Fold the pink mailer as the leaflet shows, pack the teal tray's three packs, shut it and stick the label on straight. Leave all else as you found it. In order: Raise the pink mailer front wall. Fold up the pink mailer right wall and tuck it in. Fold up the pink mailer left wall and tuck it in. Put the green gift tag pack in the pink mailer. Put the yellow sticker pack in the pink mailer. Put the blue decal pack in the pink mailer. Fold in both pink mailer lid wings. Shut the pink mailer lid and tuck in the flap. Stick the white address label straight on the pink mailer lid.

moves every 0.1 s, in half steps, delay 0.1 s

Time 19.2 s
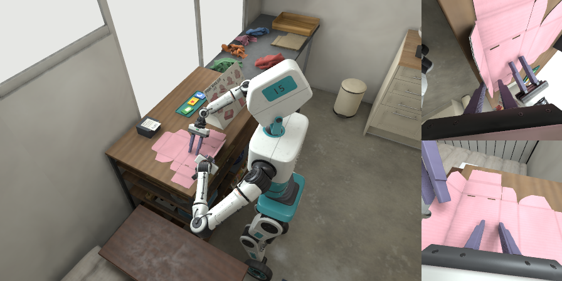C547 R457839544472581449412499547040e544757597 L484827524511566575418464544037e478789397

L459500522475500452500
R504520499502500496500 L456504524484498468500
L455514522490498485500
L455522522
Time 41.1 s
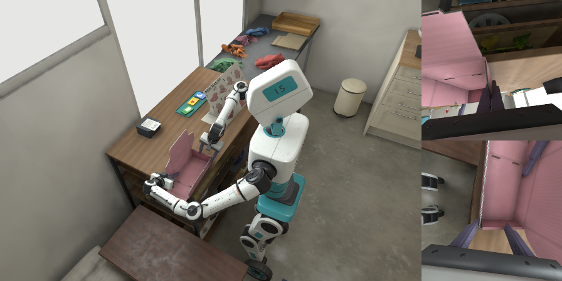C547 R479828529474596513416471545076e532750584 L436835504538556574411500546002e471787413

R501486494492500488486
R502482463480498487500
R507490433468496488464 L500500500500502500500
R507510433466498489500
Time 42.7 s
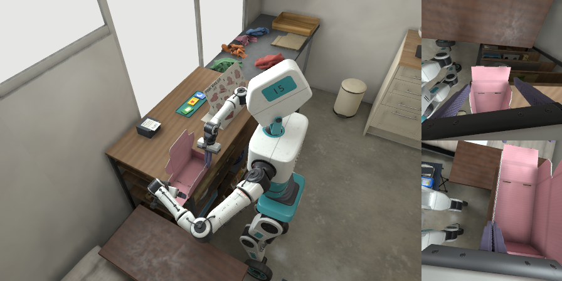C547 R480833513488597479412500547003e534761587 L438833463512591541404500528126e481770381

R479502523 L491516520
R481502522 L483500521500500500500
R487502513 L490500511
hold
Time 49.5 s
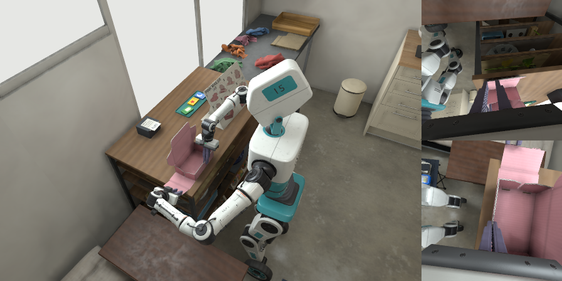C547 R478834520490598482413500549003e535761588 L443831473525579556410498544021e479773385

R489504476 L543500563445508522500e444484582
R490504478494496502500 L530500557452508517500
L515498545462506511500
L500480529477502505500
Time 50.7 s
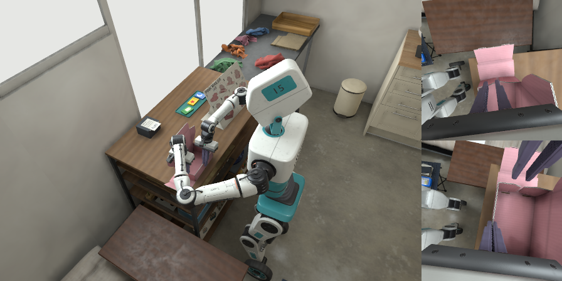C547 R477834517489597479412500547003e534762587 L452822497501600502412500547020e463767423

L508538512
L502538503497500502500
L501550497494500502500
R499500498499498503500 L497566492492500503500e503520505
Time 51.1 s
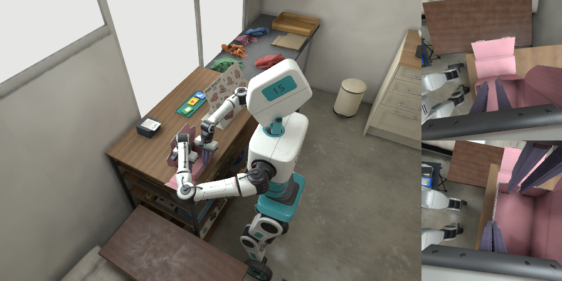C547 R477834517490597479412501548003e534762587 L453827499499600499412499547020e463769426

L495582484492500503500e505526497
L493590483494500502500e506532491
R494504502499500498500 L494506502502500499500e501502497
hold
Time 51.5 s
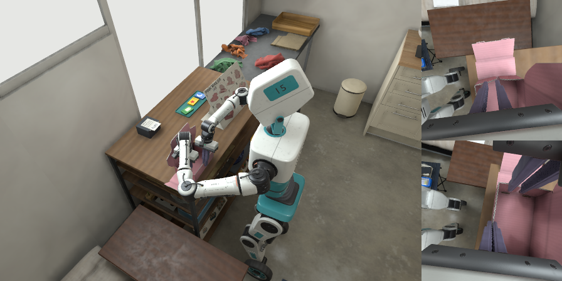C547 R477834517489597479412501548003e534762587 L453827499497600493412501547020e463767430

hold
hold
hold
L495468482505500497500
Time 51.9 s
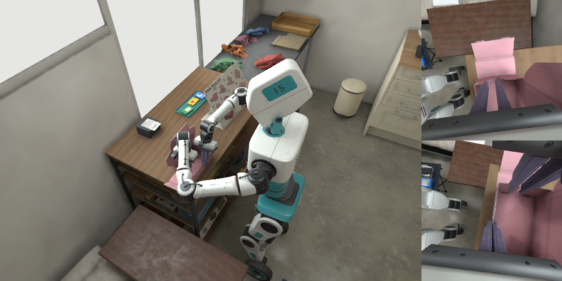C547 R476834517490597478412501548003e534762587 L452827500497600495412500547020e463768429

R499504498 L489438462513500494500
R490504480 L476450437522502490500
R479504461 L464484419528502484500
R474504453 L456502407533502481500
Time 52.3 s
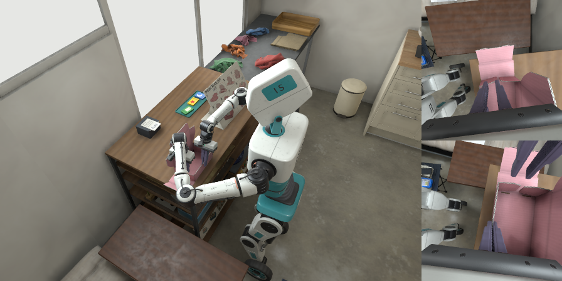C547 R476834516490597478412501548003e533762585 L450818492502600504412499547020e464765417

R475504454501500502513 L458504406534500483500
R486504471 L460508409536500481500
L459514412537502480500e545500423
L462526417542502477500
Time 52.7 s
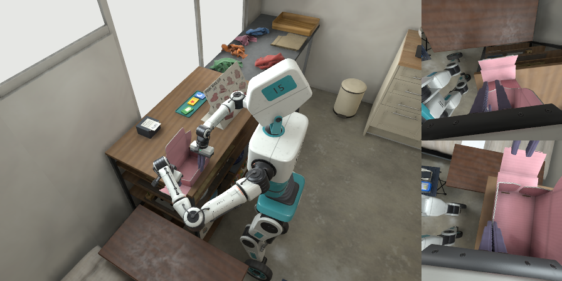C547 R471834507489597479412501548003e528762578 L441819471516594530412500548020e473768392

L467540424546500475500
L476558442546500475500
R501504502 L489572469541500478500
R508504516 L510578515527500487500
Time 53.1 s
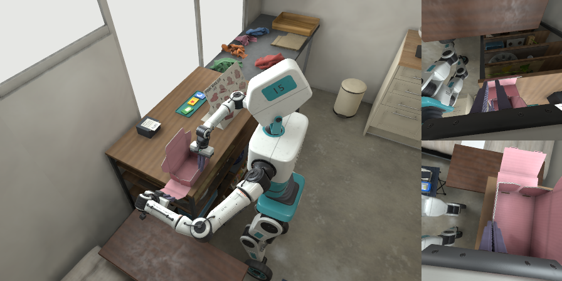C547 R471834507489597479412501548006e528762578 L433829454533571562412500548020e479775385

R516500532 L527574549511500495500
R521498539501500502500 L523544542
R520498535
R514500522 L500502500
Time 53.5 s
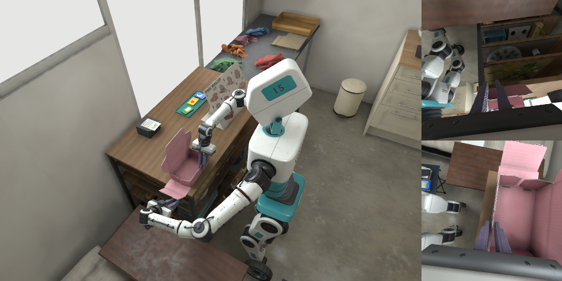C547 R474834513488597479412500548016e531762583 L437841461537564568412499548020e480780388

R505500508500500500484
R501500502
hold
hold
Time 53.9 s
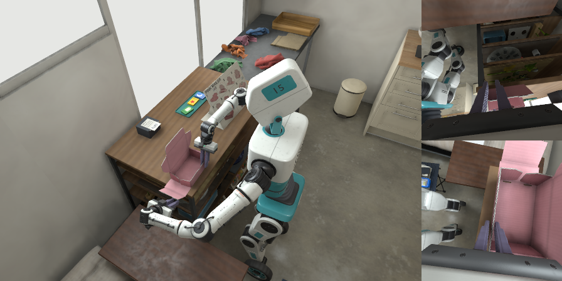C547 R476834516488597479412499548015e533762586 L437842461536564568412499548020e480780388

hold
hold
R500502500 L509514518
R500504500 L521526536
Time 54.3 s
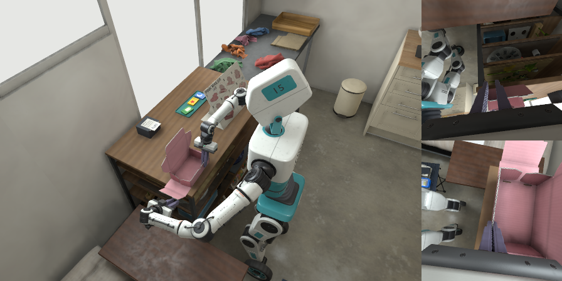C547 R476834516488597479412500548003e533762586 L437842461536564568412499548020e480780388

R500506500 L527528545
L522522541
R500508500 L513500527
L507478510e497486492
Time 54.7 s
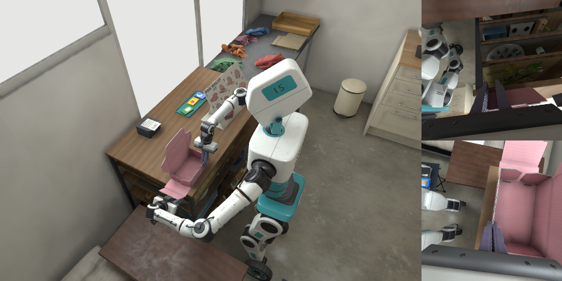C547 R476834516488597479412500548003e533762586 L442846471536564567412499548020e481783389

L501468502
L501466504
R500506500 L504460509498500501500
L508454516491500504500
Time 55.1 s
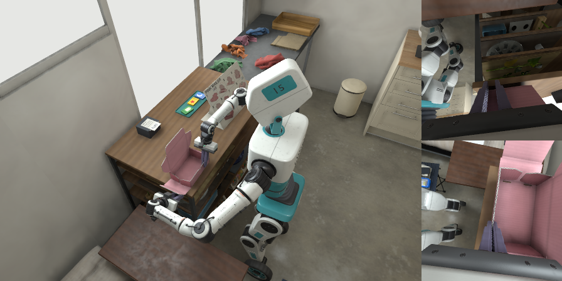C547 R476834516488597479412499548003e533762586 L443840471536565567412500548020e480780387

L514462525471502514500
R501506502 L518474531453502523500
R501504502 L517482534443500530500
L513482535441500534500
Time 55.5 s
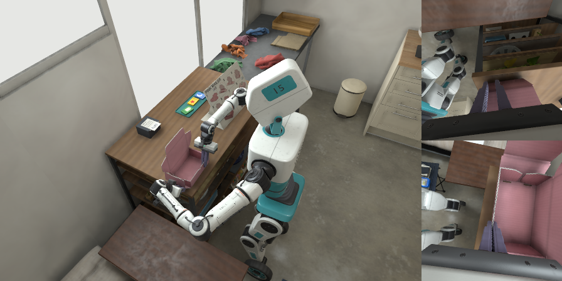C547 R476834516488597479412499548003e533762586 L446832477524587542412500548020e476773389

L504474536448500529500
L496466534459500522500
L490468525477500513500
L489474517490500507500
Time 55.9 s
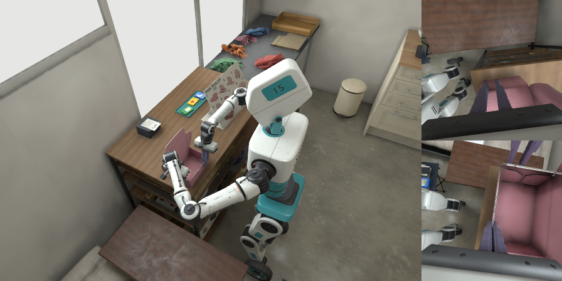C547 R476834516488597479412499548003e533762586 L446826484507599514412499548020e467768405

L499482517495502503500
L509486525494502502500e488484532
L519492536492500503500e487490542
L524498544489500505500e487498554
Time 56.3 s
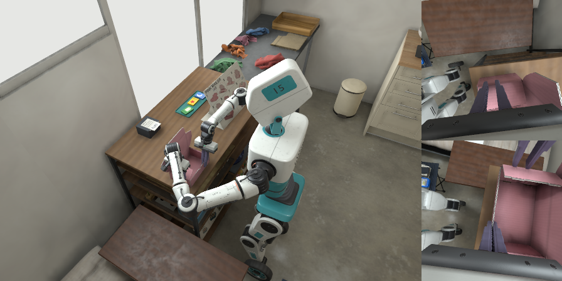C547 R476834516488597480412499548003e534762586 L446822488504600509412499548020e466766410

L525512546489500505500e489504560
L522526541490500507500e493508555
L515534526e497512533
L509540513498500501500e500512512
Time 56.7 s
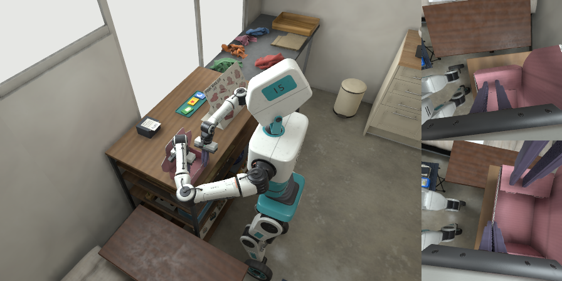C547 R476834516488597480412499548003e533762586 L452826497499600500412499548020e463767423

L502546503497500499500e503518508
L498548497494500502500
L495546492493500504500
R499502498 L493542486493500504500
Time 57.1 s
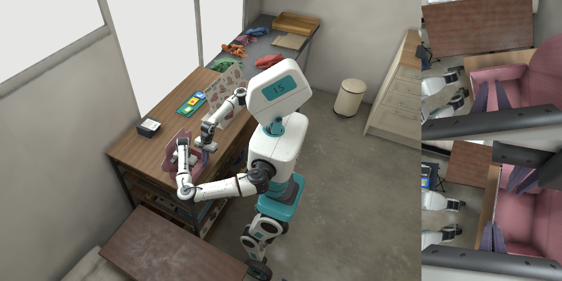C547 R476834516488597479412499548003e533762586 L452834497498600497412500548020e464769425

L492532488495500503500
L493522490495500503500
R503502505 L490512485
R504502509 L489506479
